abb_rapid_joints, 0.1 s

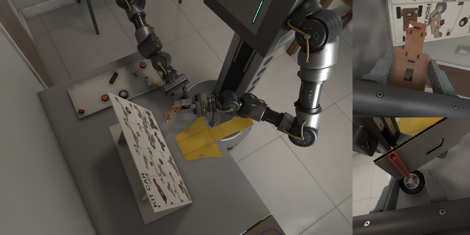R joints 51 26 -90 105 -27 -11 -120, 387 63 27, -1 82 -57, 99 -8 -13, 42. L joints 9 37 -68 121 30 -24 -77, 445 81 78, 81 -55 -21, 11 -20 97, 59. Torso joints 767. Base. Camera 801 436 1032, -31 -31 -90, -79 61 6
T_ROB_R: MoveAbsJ [50.8,25.9,-90.1,104.9,-27.0,-10.7,-120.5], vmax, fine, tool0;
T_ROB_R: g_MoveTo 42.0;
T_ROB_L: MoveAbsJ [9.3,36.6,-67.7,121.1,30.4,-24.0,-76.5], vmax, fine, tool0;
T_ROB_L: g_MoveTo 58.7;
Set_torso [767.3];
Set_base [0.0,0.0,0.0];

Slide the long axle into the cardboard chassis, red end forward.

T_ROB_R: g_MoveTo 39.3;
T_ROB_L: MoveAbsJ [9.0,36.6,-67.8,120.3,30.3,-23.1,-76.3], vmax, fine, tool0;
T_ROB_L: g_MoveTo 56.6;
Set_base [-0.1,0.0,0.0];
